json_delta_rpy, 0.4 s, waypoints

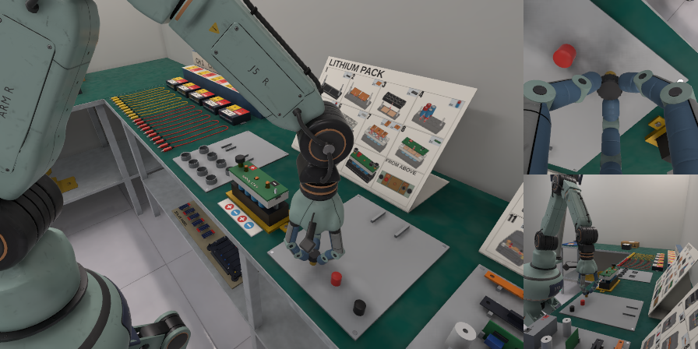R 366 -238 43, 0 0 -100, -8 100 0, 19, tips 0 -19 146, 14 9 146, -15 9 146. Base. Camera 73 -491 490, 48 67 -57, 79 -62 -5

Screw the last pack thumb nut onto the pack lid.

{"arm": {"position": {"x": 2.3, "y": 10.7, "z": 78.7}, "rotation": {"roll": -0.1, "pitch": -0.1, "yaw": 10.8}, "grip": 0.03, "thumb": {"thumb_x": 0.0, "thumb_y": 10.1, "thumb_z": -4.4}, "index": {"index_x": -12.7, "index_y": -7.2, "index_z": -6.4}, "middle": {"middle_x": 12.2, "middle_y": -7.1, "middle_z": -6.2}}}
